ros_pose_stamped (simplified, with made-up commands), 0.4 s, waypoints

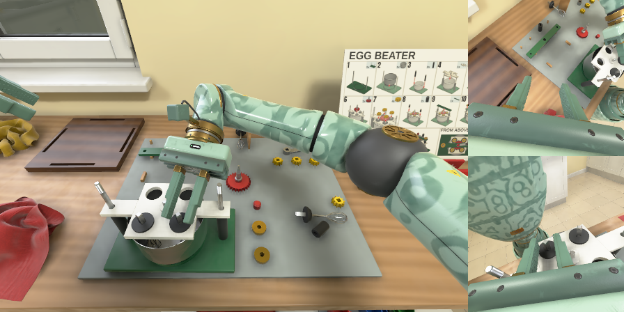R 389 87 983, -87 23 -43, 26 97 1, 26. L 540 366 1089, 30 -53 -79, -87 -48 0, 50. Base. Head 0 42. Camera 193 0 1280, 74 0 -67, 0 -100 0
right_pose: {position: {x: 0.3887, y: 0.0868, z: 0.9828}, orientation: {x: -0.107, y: -0.838, z: -0.072, w: 0.531}}
right_gripper: {position: 0.0259}
left_pose: {position: {x: 0.5404, y: 0.3662, z: 1.0892}, orientation: {x: 0.816, y: -0.481, z: 0.277, w: 0.161}}
left_gripper: {position: 0.0496}
base: {forward: 0.0000, left: 0.0000, turn_left: 0.000}
head: {pan: 0.001, tilt: 0.732}

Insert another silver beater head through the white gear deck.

right_pose: {position: {x: 0.4151, y: 0.0799, z: 0.9926}, orientation: {x: -0.121, y: -0.844, z: -0.073, w: 0.518}}
right_gripper: {position: 0.0299}
base: {forward: 0.0000, left: 0.0001, turn_left: 0.000}
